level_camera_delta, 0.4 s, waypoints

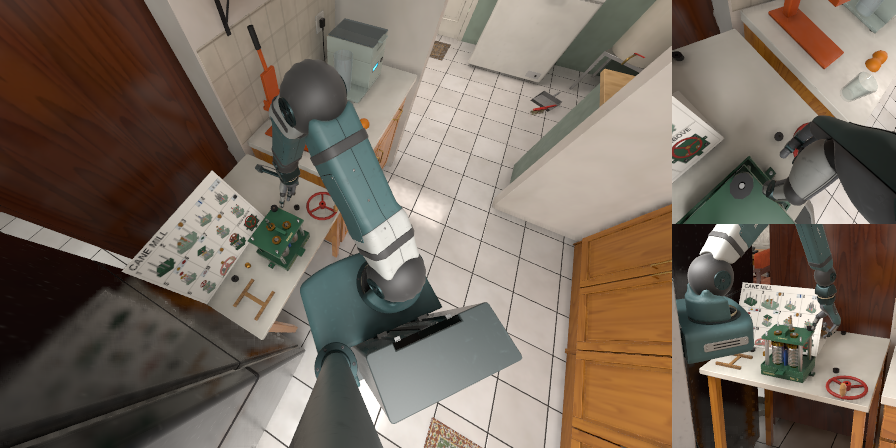R -197 750 466, -29 84 -46, 24 53 81, 24, tips 15 19 125, 15 74 126, 6 43 74. Base. Camera 929, 0 90 44, 100 0 0

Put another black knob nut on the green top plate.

R510527519476567483499t500500500i500500500m500500500 B500500500
